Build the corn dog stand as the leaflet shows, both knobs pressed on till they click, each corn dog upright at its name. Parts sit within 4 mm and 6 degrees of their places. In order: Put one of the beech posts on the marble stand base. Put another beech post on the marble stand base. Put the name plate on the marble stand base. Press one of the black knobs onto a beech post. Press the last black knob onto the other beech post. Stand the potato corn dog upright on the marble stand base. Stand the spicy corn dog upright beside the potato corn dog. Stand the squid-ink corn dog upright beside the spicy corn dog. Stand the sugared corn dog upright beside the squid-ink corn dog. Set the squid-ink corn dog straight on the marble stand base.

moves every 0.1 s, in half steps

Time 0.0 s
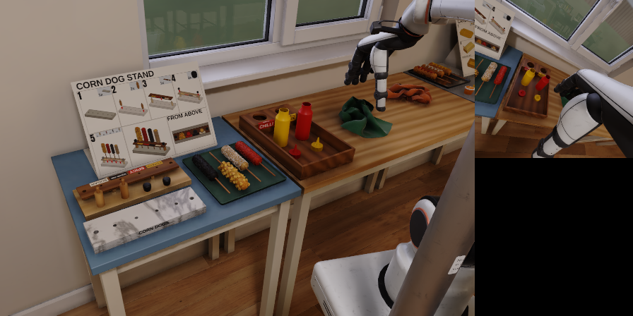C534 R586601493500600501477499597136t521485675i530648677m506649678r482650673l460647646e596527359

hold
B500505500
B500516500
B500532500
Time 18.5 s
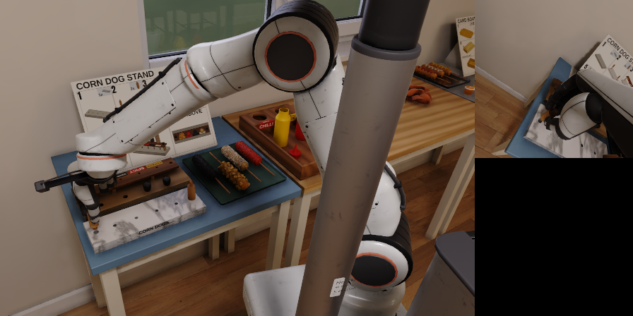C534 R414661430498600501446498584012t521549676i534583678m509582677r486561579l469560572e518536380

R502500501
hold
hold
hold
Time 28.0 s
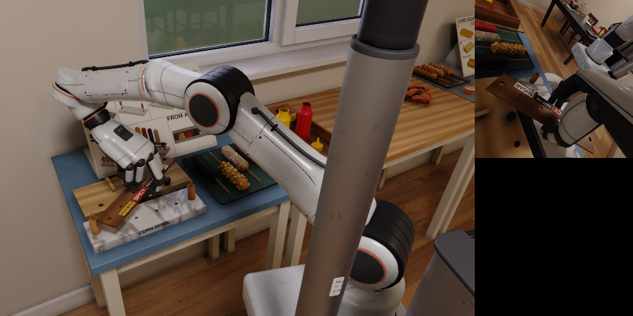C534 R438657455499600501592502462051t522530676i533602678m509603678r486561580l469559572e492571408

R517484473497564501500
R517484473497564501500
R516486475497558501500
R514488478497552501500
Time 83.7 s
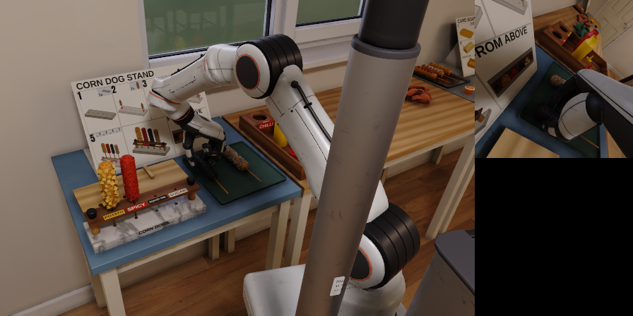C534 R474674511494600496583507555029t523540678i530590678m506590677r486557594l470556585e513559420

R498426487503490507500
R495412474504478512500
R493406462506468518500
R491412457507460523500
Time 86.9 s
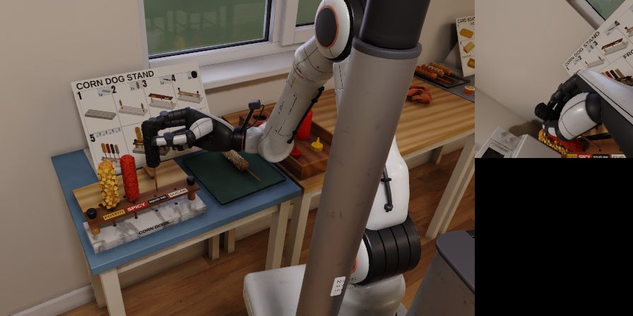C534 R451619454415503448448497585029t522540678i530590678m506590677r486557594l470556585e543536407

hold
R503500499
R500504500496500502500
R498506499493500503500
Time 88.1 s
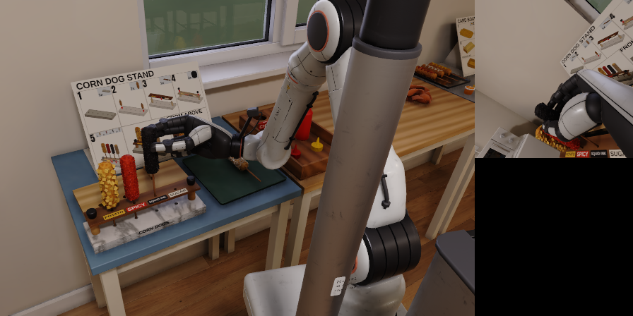C534 R451624454415500448448500585029t522540678i530590678m506590677r486557594l470556585e541539412

hold
R506510499499500502500
R504526500
R503540502497500501500
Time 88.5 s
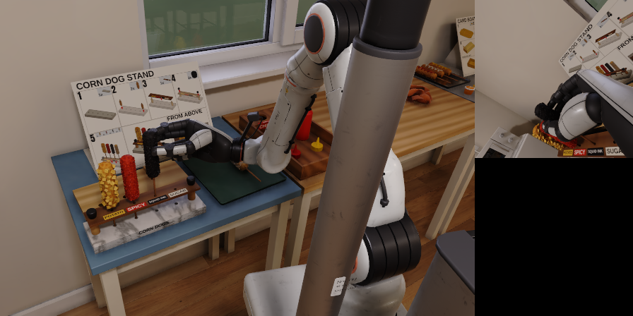C534 R451627454415499447447500585029t522540678i530590678m506590677r486557594l470556585e540541414

R503544502497500501500
R503542502
R502532501
R501524498
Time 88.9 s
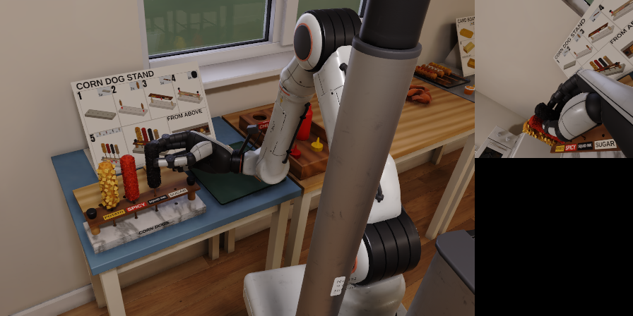C534 R451636455415498447447501585029t522540678i530590678m506590677r486557594l470556585e538547422

R502518497
R502512497
R503506499
R503502499
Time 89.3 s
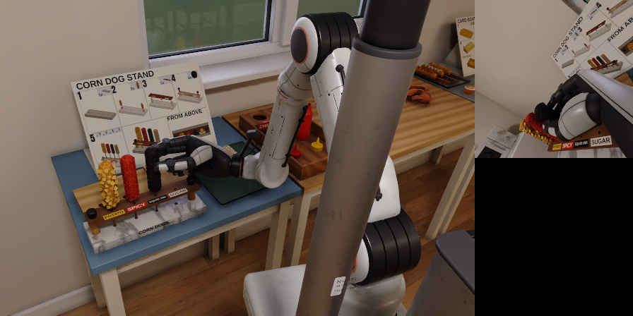C534 R451639455415498447447501585029t523540678i530590678m506590677r486557594l470556585e537549424

hold
hold
hold
Rt498497500i500502500m500502500
Rt496485499i500507499m500507498
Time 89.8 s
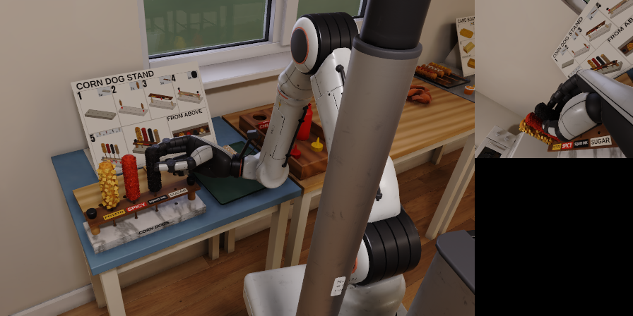C534 R451639455415498448447501585030t523540678i531591678m506591677r486557594l470556585e537549424

Rt496483498i499507499m501507498
R501498498t498485498i499508499m500508499
Rt500501500i500506501m500506502
Rt501508501i500503501
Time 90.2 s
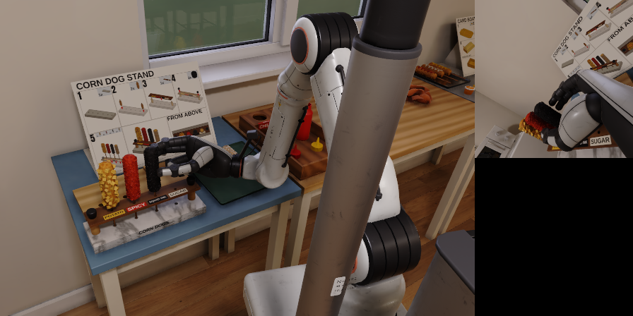C534 R451639455415498447447501585055t519524676i530600677m506600676r486557594l470556585e537549424

Rt501510501m499501502
Rt500506500i500499500
hold
hold
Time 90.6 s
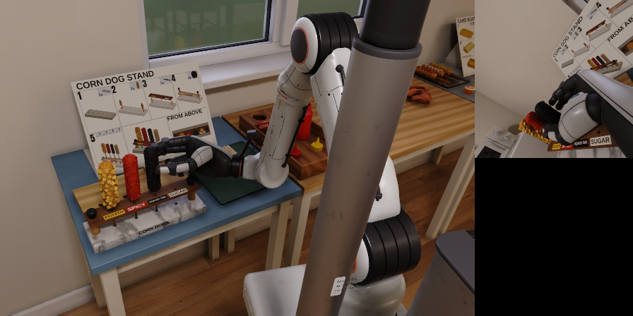C534 R451639455415498447447501585046t520533677i530601678m505601678r486557594l470556585e537549424

R520496510t501500500i504501500m503500500
R539494524498498499500i504499500m503499500
R551494539490490494500t501499500m503499500
R552500549481478486500
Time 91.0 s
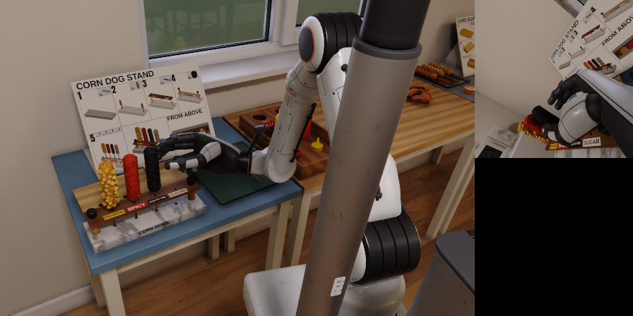C534 R458638460417498445445505583046t521533677i534600678m509600678r486557594l470556585e542549426

R541506551473468476500
R528512553467462470500
R520514550465460466500
R520516548465460462500
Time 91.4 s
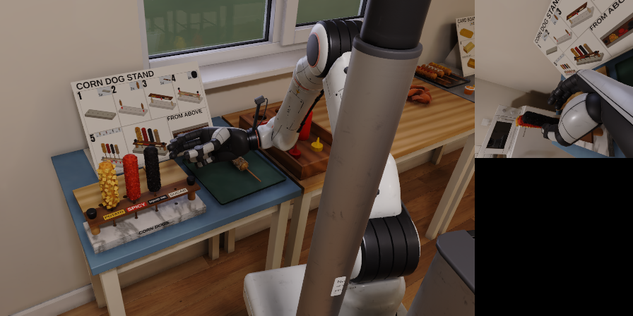C534 R466641470434497425429536561046t521533677i534600678m509600678r486557594l470556585e546555433

R521512546468466457500
R523508547472470454500
R523502547478474449500
R521500546481478443500
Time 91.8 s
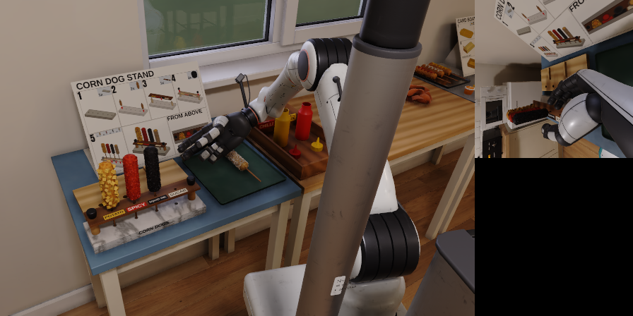C534 R472644481452499412438572532046t521533677i534600678m509600678r486557594l470556585e543566440

R521496546488484440500
R522494544493486439500
R522490544499490438500
R520490543506496438500
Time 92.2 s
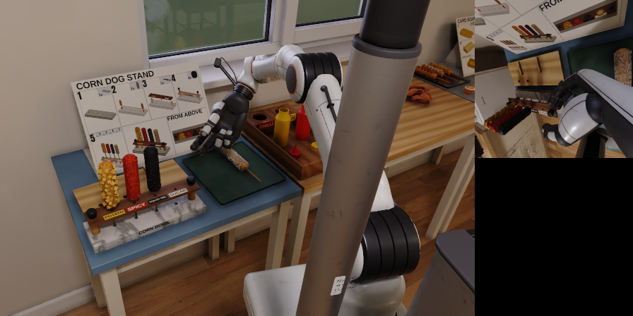C534 R478644491462512408476594523046t521533677i534600678m509600678r486557594l470556585e539575445

R523488543512500439500
R521488539517504442500
R520490536522508445500
R521490534527510446500
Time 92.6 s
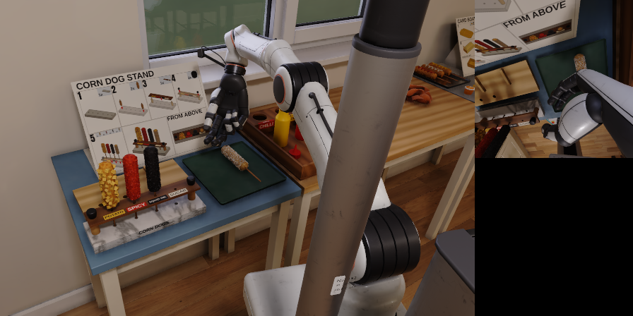C534 R483643502469540413521592534046t521533677i534600678m509600678r486557594l470556585e533580445

R522496533533512450500
R521502530538514453500
R521510530543516458500
R523518531548518461500
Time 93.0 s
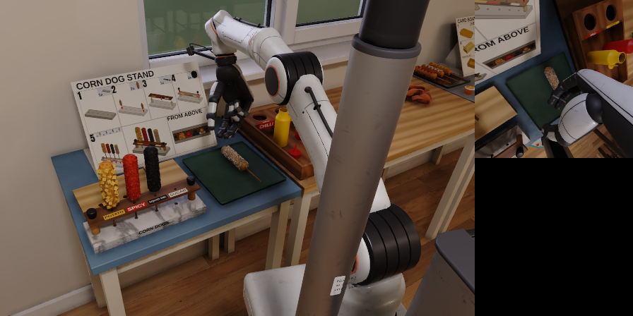C534 R489646511479571433556565552046t521533677i534600678m509600678r486557594l470556585e528571439

R524526526552520466500
R522534525556520471500
R520538524558520475500
R520540522557520477500
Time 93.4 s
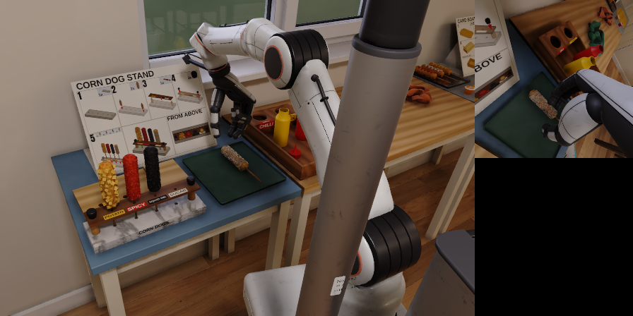C534 R494654520490594469576528559046t521533677i534600678m509600678r486557594l470556585e526558428

R516538517549516481500
R513538513543514484500
R508536505528508489500
R503532499
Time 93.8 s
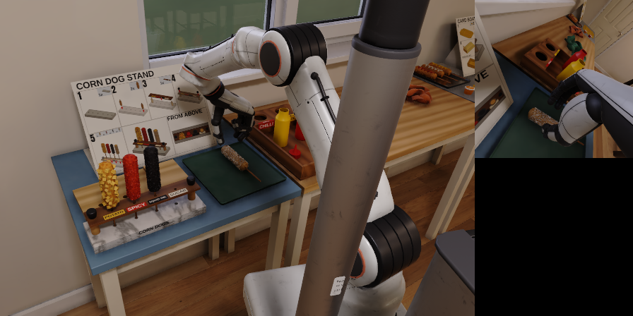C534 R497662526498600499583502555046t521533677i534600678m509600678r486557594l470556585e523555423

R504520498504500498500
hold
hold
hold
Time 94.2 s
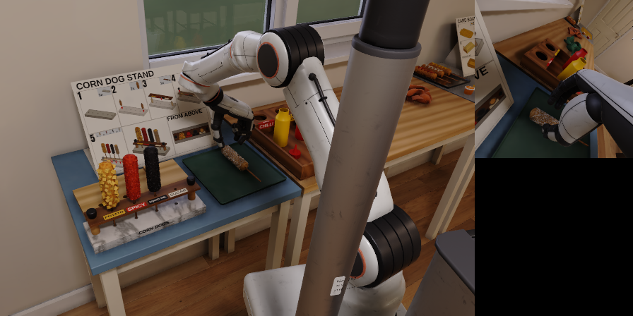C534 R497665526500600501583500555046t521533677i534600678m509600678r486557594l470556585e523555424

hold
hold
R502500497
hold
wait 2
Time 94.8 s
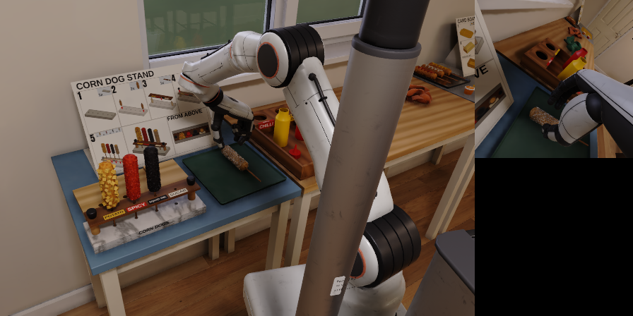C534 R497665526500600501583500555046t521533677i534600678m509600678r486557594l470556585e522555424

R504512498500502500500
R506528499
R504534500
R503532499
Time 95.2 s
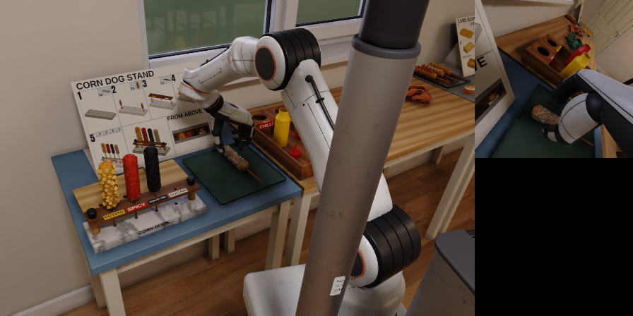C534 R497671526500600501584500555046t521533677i534600678m509600678r486557594l470556585e522557425

R503530499
R503524499
R503512499
hold
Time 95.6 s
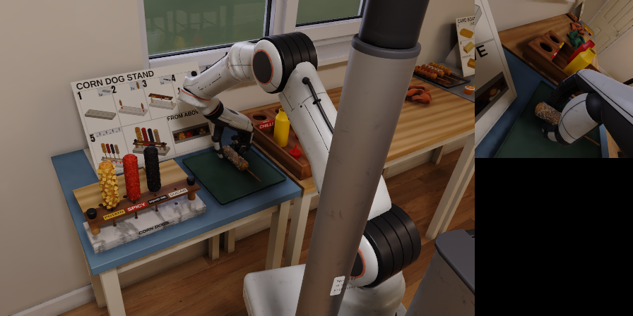C534 R497676526500600501584500555046t521533677i534600678m509600678r486557594l470556585e521560427

hold
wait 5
Rt502510500i496493501m497491500
hold
Ri497492500m497492500
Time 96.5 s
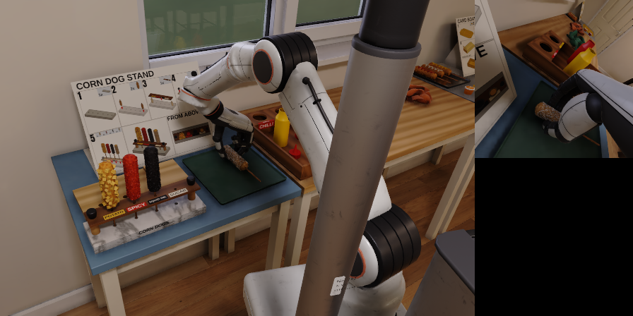C534 R497676526500600501584500555032t522540677i530594679m506593678r486557594l470556585e521560427

Rt500504500i499495499m499496499
Rt500506500i499495499m499494499
Rt500509499i499493498m500493498
Rt501512498i500491497m500492498
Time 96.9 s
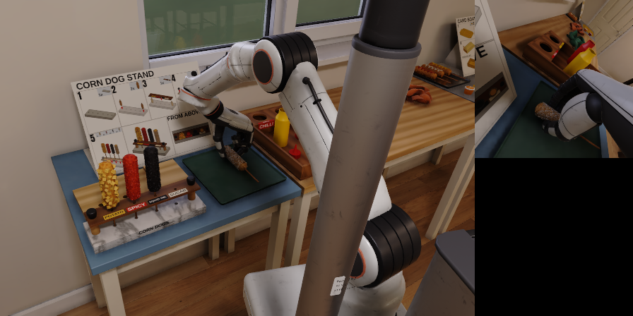C534 R497675526500600501584500555029t522540678i529591678m505590678r486557594l470556585e521560427

Rt501515496i500490497m501492497
Rt501516496i500490497
Rt500517495i500490497
hold
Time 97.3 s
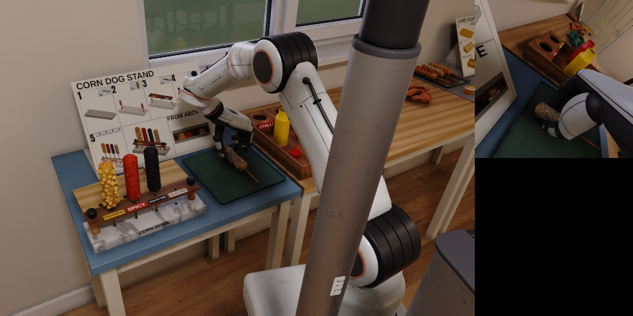C534 R498675526500600501584500555029t522540677i530590678m506589678r486557594l470556585e521560427

hold
R501476498
R499450497500498500500
R494420487501484503500
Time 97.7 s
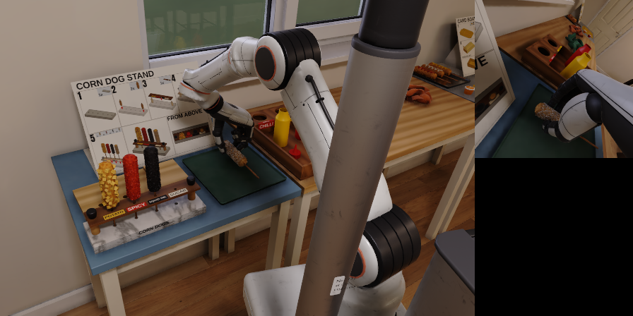C534 R497669526500600501583500556029t522540677i530590678m506589678r486557594l470556585e522557425

R491402473500470507500
R485390460501458510500
R482394453503450511500
R477394450503444511500
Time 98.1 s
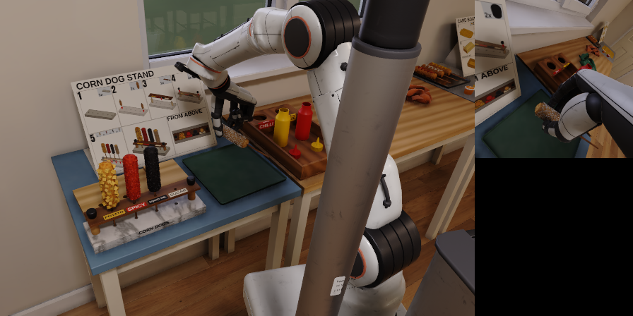C534 R493646517492600501559504581029t522540677i530590678m506589678r486557594l470556585e531541409

R478392449502442513500
R478390449502442513500
R478394451502444513500
R477402453499448516500
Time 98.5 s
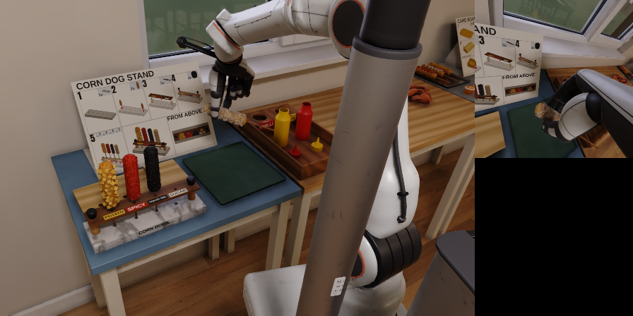C534 R486623506484599498519505598029t522540677i530590678m506589678r486557594l470556585e545529390

R479410454498452518500
R480422457497454520500
R481436455494458525500
R479446454493462531500
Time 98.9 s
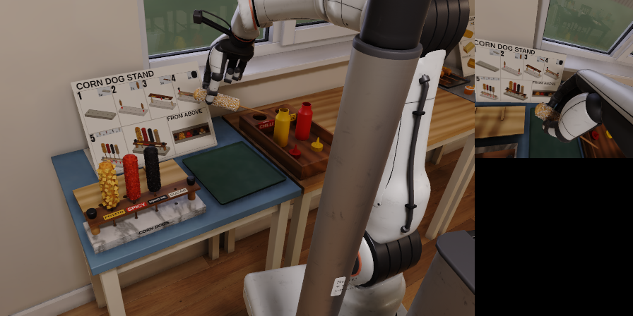C534 R481607495472595489485507599029t522540677i530590678m506589678r486557594l470556585e553527379

R480462457492468535500
R481478458489476540500
R481488458488478542500
R481500458485482547500
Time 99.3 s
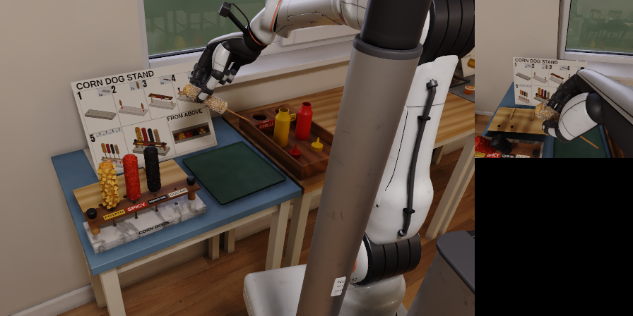C534 R476603485450583476465505593029t522540677i530590678m506589678r486557594l470556585e556526375

R481514458480486551500
R481528455477488556500
R479536454475490560500
R477542453473490563500
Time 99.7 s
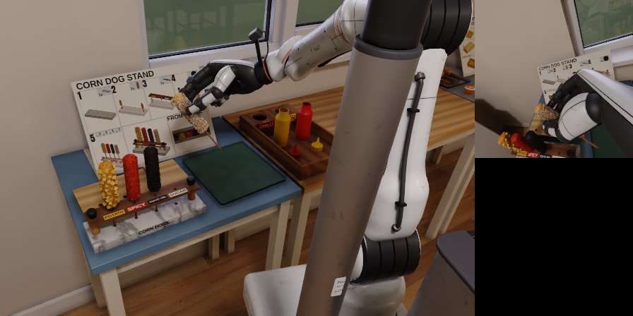C534 R469608474425552459454504589029t522540677i530590678m506589678r486557594l470556585e555527381

R477542453473490563500
R478542456473492559500
R481536462476492551500
R486532473480494539500
